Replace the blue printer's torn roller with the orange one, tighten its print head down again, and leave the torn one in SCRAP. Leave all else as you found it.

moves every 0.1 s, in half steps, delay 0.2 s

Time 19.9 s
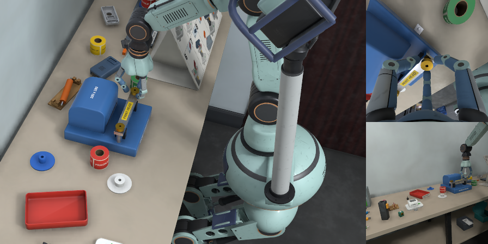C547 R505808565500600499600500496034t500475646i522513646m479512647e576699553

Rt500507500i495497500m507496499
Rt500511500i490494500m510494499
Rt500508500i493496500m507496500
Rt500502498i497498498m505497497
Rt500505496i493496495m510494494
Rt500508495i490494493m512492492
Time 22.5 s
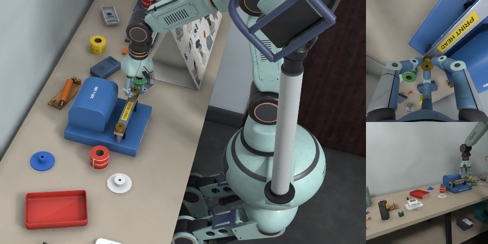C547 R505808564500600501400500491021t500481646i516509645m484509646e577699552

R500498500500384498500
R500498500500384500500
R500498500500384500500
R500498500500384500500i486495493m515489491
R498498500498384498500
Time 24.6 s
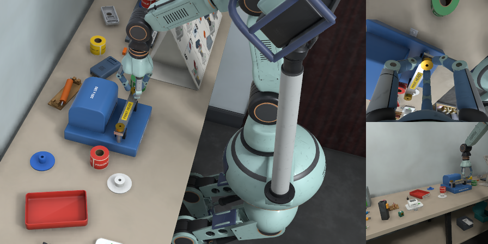C547 R505808564500600500595500470028t500478646i519510646m481510646e577699552

R500500500500506500500t500499500m498501500
R500500500500528500500i502501501m498502501
R500500500500556500500t500498501
R500500500502586500500
R500500500502606500500
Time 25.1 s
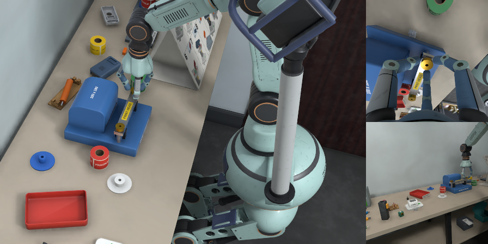C547 R505808564500600500590500456032t500476646i520512646m479512647e577699552

R500500500500614500500i501501500
R500500500500618500500
R500502500502618500500
R500502500502618500500
R500500500500618502500
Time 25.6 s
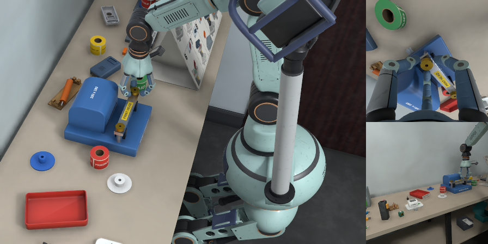C547 R505808565500600501509501400035t500475647i522513646m478512647e577699552

R500498500500618502500
R500500500500618500500
R500500500500616500500
R500500500500618500500
R500500500500616500500
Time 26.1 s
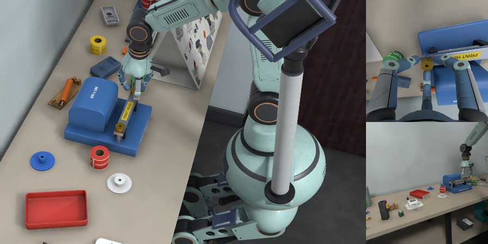C547 R505808564500600501414500448035t500475647i522513646m478512647e577699552

R500500500500618500500
R500500500502616500500
R500500500502616500500
R500500500500618502500
R500500500500618502500
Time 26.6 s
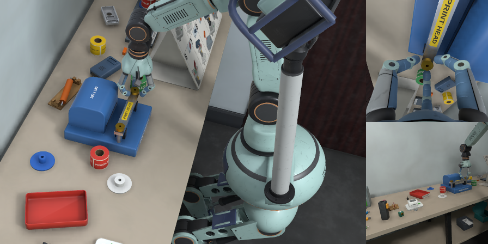C547 R505808564501600501416500554035t500475647i522513646m478512647e577699552

R500500500500618500500
R500500500500618500500
R500500500502618500500
R500500500502616500500
R500500500500618500500
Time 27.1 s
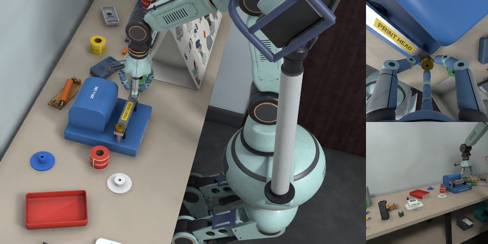C547 R505808565501600500511500599035t500475647i522513646m478512647e576699552

R500500500500616502500
R500500500502616502500
R500500500502614500500
R500500500500604500500
R500500502498564500500
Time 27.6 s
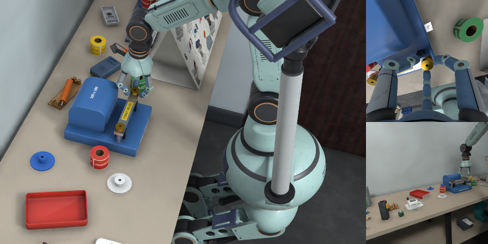C547 R505808564500600500594500534035t500475647i522513646m478512647e577699552

hold
R500500500500502500500
hold
hold
Rt500508499i494497500m507496499
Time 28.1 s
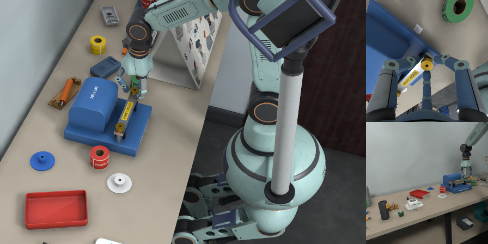C547 R505808565500600499600500496035t500475647i522513646m478512647e577699552

Rt500512499i490494500m510494499
Rt500508500i492496500m507496500
Rt500502498i497498497m504498497
Rt500507495i492495494m510494493
Rt500510494i488493492m514492491
R500500500500496500500t500508496i491495495m511494494
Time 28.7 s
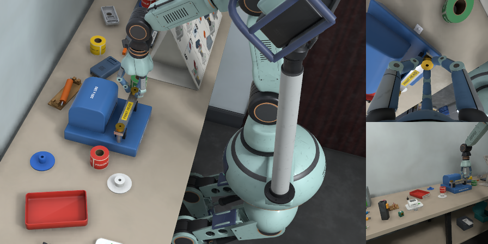C547 R505808565500600499600500496023t500481647i517510647m483510647e577699552

R500498500502474500500
R500498500502446500500
R500498500500416500500
R500498500498394500500t500508496i490494495
R500498500498384500500t500510496i488493494m513493494
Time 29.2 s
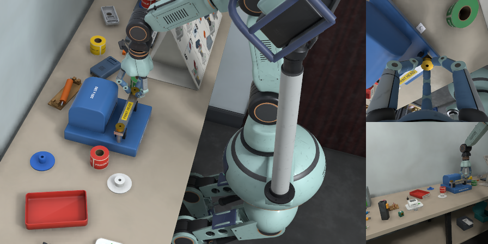C547 R505808564500600500599500517022t500481646i516510646m484509646e577699552

R500498500500382500500t500511495i487492493m515492492
R500498500500382500500i486491492
R500498500500382500500
R500498500500382500500t500511495
R498498500500382498500
